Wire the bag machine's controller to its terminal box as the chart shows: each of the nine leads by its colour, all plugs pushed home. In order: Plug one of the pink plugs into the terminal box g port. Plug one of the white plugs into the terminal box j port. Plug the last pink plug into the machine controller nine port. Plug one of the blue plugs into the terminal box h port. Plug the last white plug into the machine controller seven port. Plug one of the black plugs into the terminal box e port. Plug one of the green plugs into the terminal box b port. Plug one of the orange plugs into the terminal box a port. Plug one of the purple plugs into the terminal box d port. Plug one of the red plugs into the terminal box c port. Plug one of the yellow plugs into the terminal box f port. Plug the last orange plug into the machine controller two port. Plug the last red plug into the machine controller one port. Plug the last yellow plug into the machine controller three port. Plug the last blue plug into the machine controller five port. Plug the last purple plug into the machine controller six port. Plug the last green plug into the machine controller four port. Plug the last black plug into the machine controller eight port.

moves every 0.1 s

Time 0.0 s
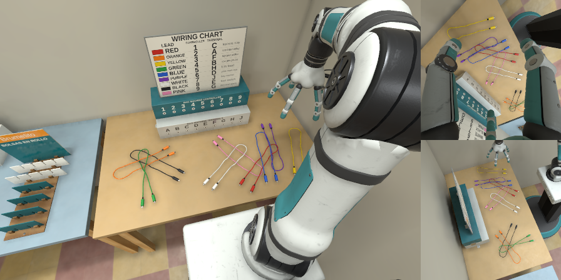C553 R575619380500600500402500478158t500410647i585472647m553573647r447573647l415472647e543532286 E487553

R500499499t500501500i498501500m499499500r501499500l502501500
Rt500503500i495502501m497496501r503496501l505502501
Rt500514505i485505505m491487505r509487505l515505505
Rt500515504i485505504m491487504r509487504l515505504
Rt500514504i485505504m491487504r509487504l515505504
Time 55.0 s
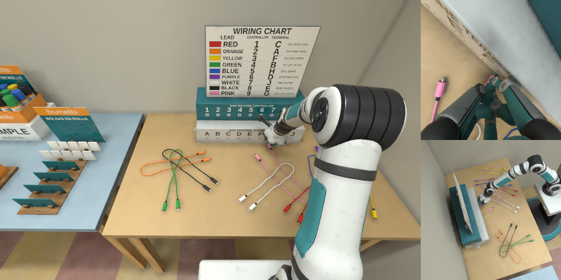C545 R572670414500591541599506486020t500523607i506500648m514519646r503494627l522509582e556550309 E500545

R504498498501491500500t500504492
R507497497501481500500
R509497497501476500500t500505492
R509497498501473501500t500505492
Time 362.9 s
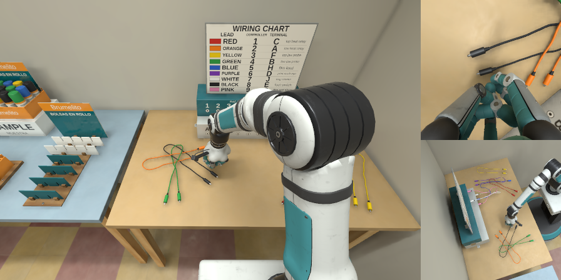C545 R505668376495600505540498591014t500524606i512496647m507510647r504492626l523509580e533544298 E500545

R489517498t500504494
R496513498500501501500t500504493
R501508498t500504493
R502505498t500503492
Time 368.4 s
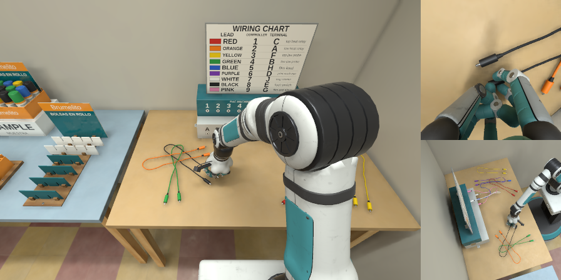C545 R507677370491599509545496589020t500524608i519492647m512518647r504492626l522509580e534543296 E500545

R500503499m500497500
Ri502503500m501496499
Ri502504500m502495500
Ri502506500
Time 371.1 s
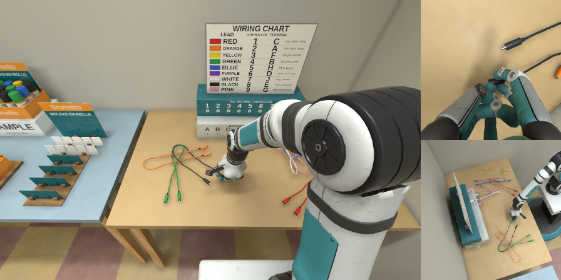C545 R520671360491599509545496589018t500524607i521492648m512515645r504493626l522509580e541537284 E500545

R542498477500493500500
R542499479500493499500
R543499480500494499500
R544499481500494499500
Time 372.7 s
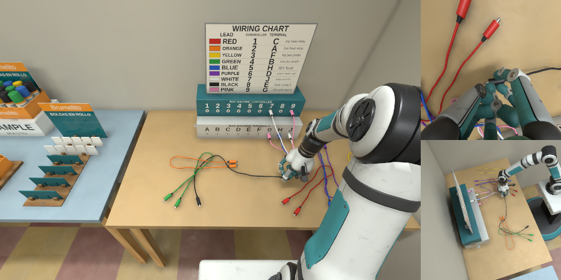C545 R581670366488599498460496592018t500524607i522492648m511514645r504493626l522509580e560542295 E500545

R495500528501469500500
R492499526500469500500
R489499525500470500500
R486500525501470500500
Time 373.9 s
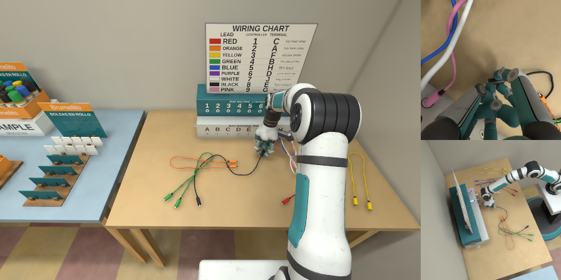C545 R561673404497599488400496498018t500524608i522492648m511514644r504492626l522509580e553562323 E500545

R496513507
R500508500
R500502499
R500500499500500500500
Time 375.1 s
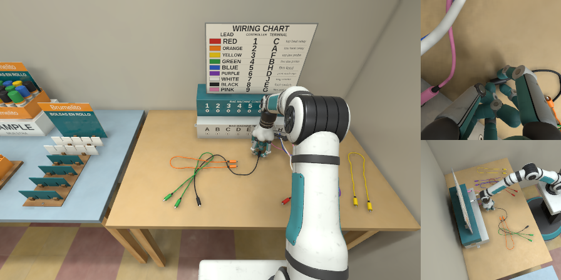C545 R560677406497599488400496495023t500524608i528493646m516521644r504492626l523509580e553565325 E500545

Rm499499502
Rm497497502
Ri498500500m498499502
Rm499499501
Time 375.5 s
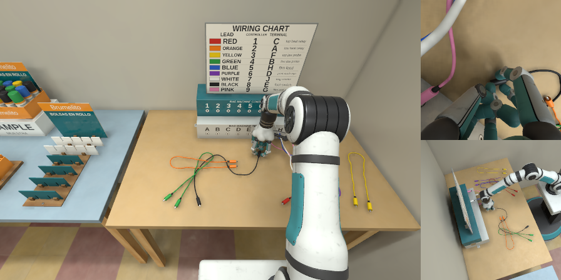C545 R560677406497599488400496495022t500524607i524493646m515520646r504493626l522509580e553565325 E500545

hold
hold
R501486499
R501474499500503500500
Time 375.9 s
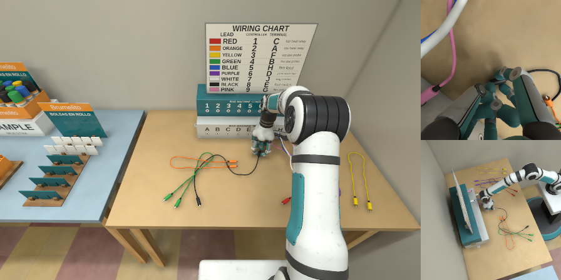C545 R560675406497599488400496495022t500524608i524493647m515520647r504492626l523509580e552564324 E500545

R503472497499515501500
R505480495498527501500
R506488494498534502500
R506495493497537502500
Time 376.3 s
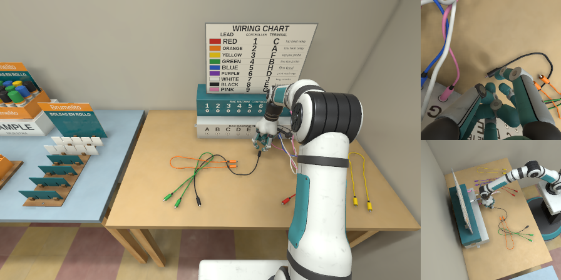C545 R561666405492599489405495530022t500524607i523493646m515520646r504493626l522509580e554560321 E500545

R506497492497538502500
R505498491498539503500
R505499491499539503500
R504499491499538503500
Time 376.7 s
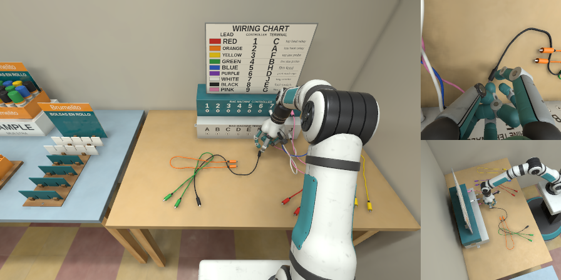C545 R563666402482598493438494578022t500524608i523493646m515520646r504492626l523509580e557557317 E500545

R504499490500538503500
R503499490500538503500
R502499490500538503500
R501499490501538503500
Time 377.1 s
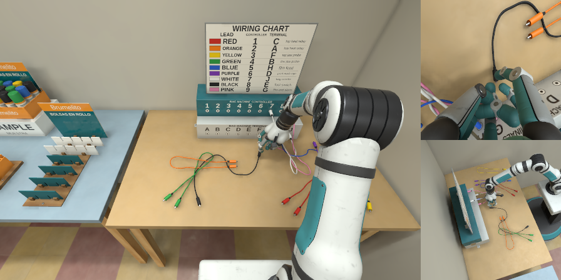C545 R564666398477597505492493599022t500524607i523493646m515520646r504493626l522509580e558551310 E500545

R501499490502538503500
R500499491502539503500
R499499491502539503500
R498498491502538502500
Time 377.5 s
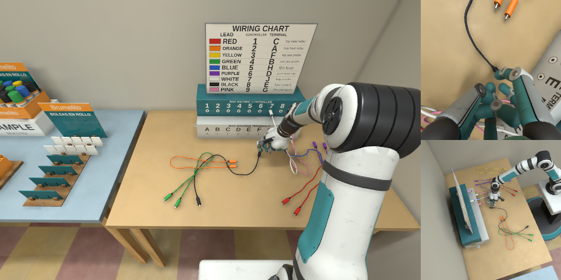C545 R564666395481596521549491587022t500524608i523493646m515520646r504493626l522509580e556546302 E500545

R498498492502537502500
R498499493503536501500
R498499494503533501500
R497499495502530501500
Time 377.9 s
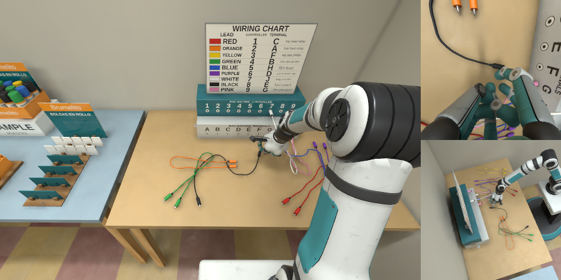C545 R563666393493595532587490549022t500524607i523493646m515520646r504493626l522509580e553542295 E500545

R497499496502528500500
R498499496502526500500
R498499496502524500500
R498499497502521500500
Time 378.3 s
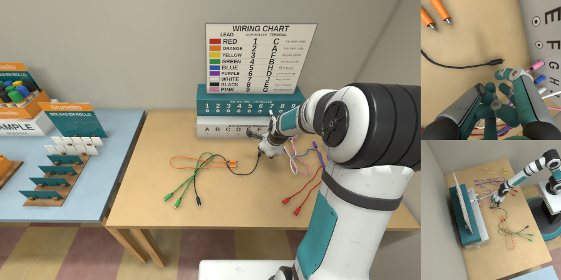C545 R562666391507594534599489511022t500524607i523493646m515520646r504493626l522509580e550540293 E500545

R499499498501517500500
R500499499501511500500
hold
R501500498500501500500
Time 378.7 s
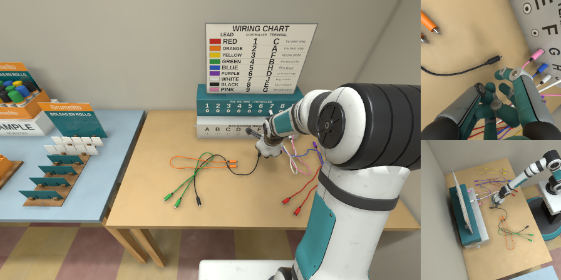C545 R562666391513593534599489494022t500524608i523493646m515520646r504492626l523509580e548540293 E500545

hold
R500499499
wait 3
Ri494502500m496495501
Rm496495500
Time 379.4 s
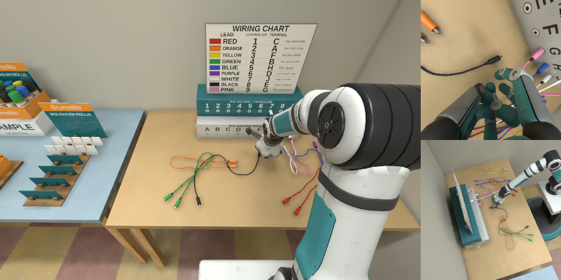C545 R562666391513593534599489494022t500524608i523493647m514519647r504492626l523509580e548540293 E500545

Ri494502500m496495500
Ri494502500m496495500
Ri494502500m496495500
Ri494501500m497495500
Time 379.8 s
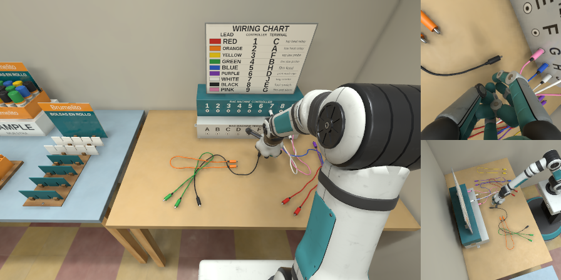C545 R562666391513593534599489494016t500524607i516495647m510513647r504493626l522509580e548540293 E500545

hold
Rm499498499
hold
hold
hold
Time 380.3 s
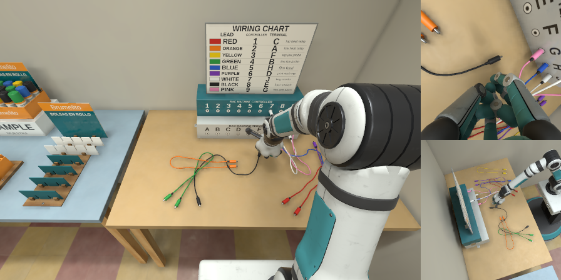C545 R562666391513593534599489494014t500524607i512496647m507510647r504493626l522509580e548540293 E500545

R495506502500502500500
R490514504501504500500t500504492
R487519506501505500500
R488519505501504500500
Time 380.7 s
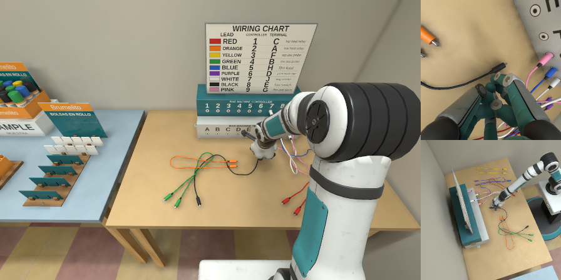C545 R557672393515593534599489488014t500524606i512496647m507510647r504493626l523509580e547543298 E500545

R492516504501502500500t500504493
R498511501501501500500t500504493
R501507501t500504493
R501504501i500501500
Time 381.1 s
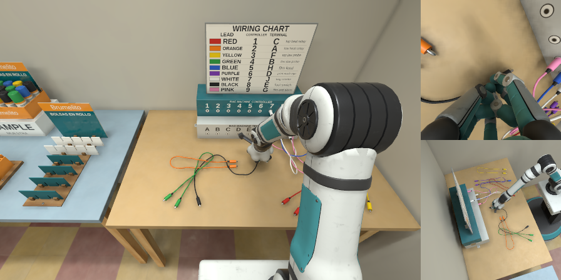C545 R556677394516593534598489486014t500524606i511495647m507511647r504493627l522509581e546545302 E500545

R501503501t500504492i500503499
R501502500i500504499m500498500
R501503500
R501504499t500504493i501504500m501497501
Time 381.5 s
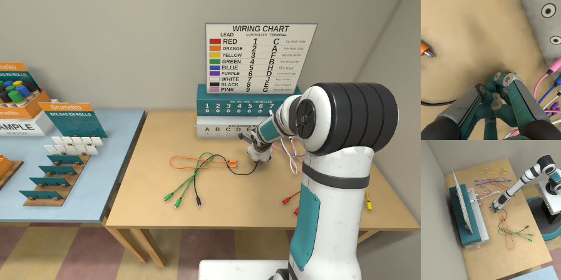C545 R556678395516593535598489486014t500524607i511496646m506511647r504493626l523509580e546546304 E500545

R501503499i502504501m502496501
Rt500504493i503505501m504496501
Ri503505501m505496500
Rt500504492
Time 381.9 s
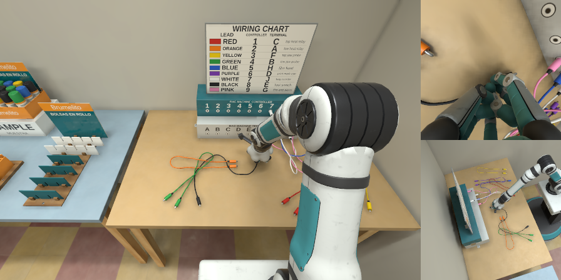C545 R556678395516592535598488486013t500524606i512496647m507510647r504493627l522509580e546546304 E500545

R501503500m506496498
R501500500m506497499
R501497500t500504493
R500493501500499500500t500504493i499505499m504496498
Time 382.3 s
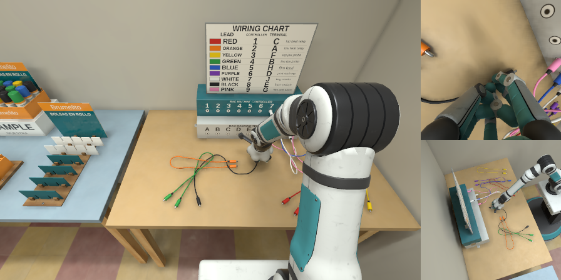C545 R556677395516593534598488486016t500524607i515497648m511511648r504493626l523509580e546545303 E500545

R499490502500498500500t500504493i496504497m499494497
R497487502500497500500i492504495m495492496
R497486503500497500500t500504492i490503494m493491495
R498489502500498500500
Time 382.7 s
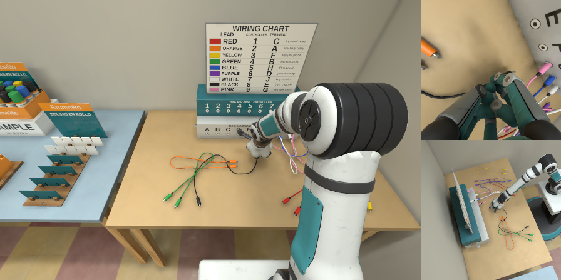C545 R555672396514593535599488490013t500524606i510495646m506510646r504493627l522509581e546544301 E500545

R499494501
R500497500500499500500
hold
hold
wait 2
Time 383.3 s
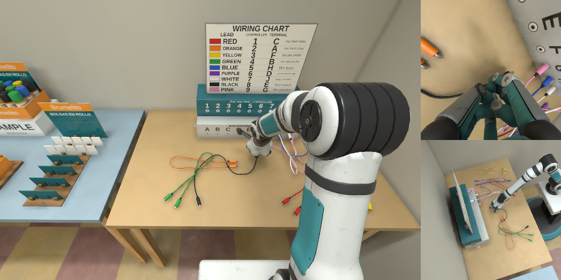C545 R554671397514593535599488491012t500524606i509494645m504509645r504493626l522509580e546544300 E500545

hold
hold
R498498506499496501500
R494498513499492501500
R491499518498489501500
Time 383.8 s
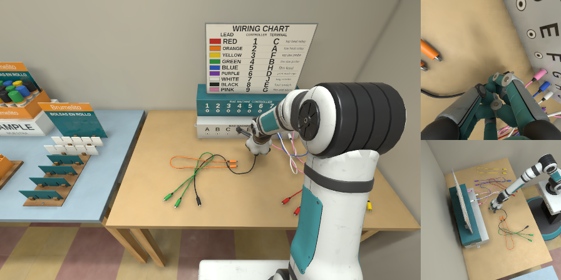C545 R553671400511593535599489497012t500524607i509494645m504509645r504493626l523509580e546545302 E500545

R489498521498488501500
R490498523498488501500
R492498522498489500500
R495499519499493500500
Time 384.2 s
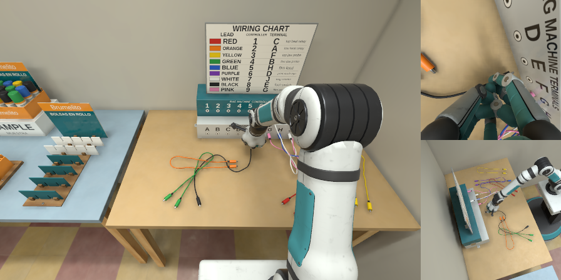C545 R548671409505594533598490515012t500524606i509494645m504509645r504493626l522509580e546549308 E500545

R498500514
R501500507
hold
R501498499
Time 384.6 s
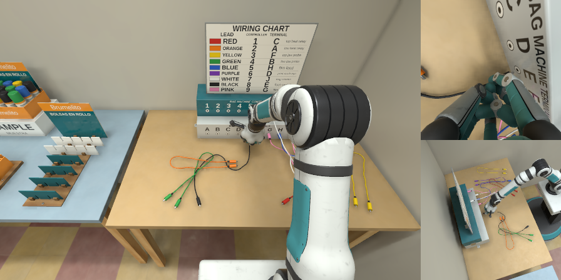C545 R548671414504595532598490518012t500524607i509494645m504509645r504493626l523509580e546551311 E500545

hold
hold
hold
hold
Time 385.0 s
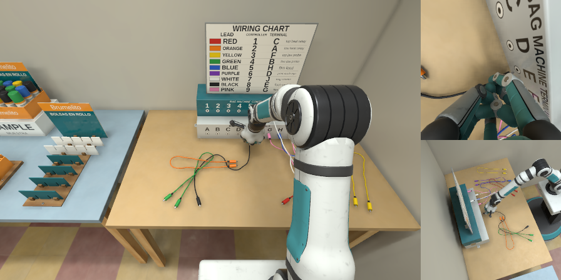C545 R548671414504594533598490517012t500524606i509494645m504509645r504493626l522509580e546551311 E500545

R501499502
R501500505
R500500504
hold
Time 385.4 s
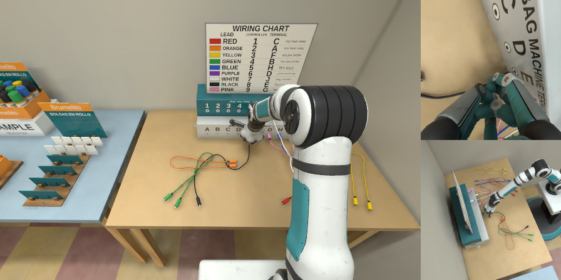C545 R547671415504594532598490517012t500524606i508494645m504509645r504493626l522509580e546552312 E500545

hold
hold
hold
hold
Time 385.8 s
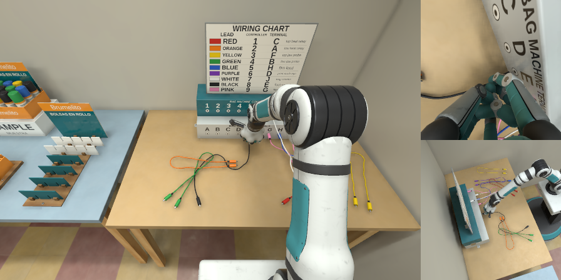C545 R547671415504594533598490517012t500524606i509494645m504509645r504493626l522509580e546552312 E500545

hold
R501499501
R501498502
R501498502
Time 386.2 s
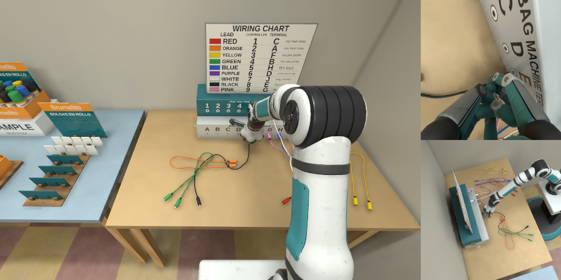C545 R548671416504594533598490517012t500524606i508494645m504509645r504493626l522509580e546552313 E500545

hold
R501499499
hold
hold
